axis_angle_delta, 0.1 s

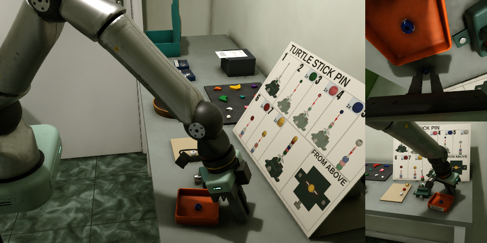R 587 -313 895, 36 -20 -91, 49 87 0, 15. Camera 375 -838 1436, 14 85 -50, 99 -16 0

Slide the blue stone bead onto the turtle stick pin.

position: 0.0 0.0 0.3; gripper: 1.3
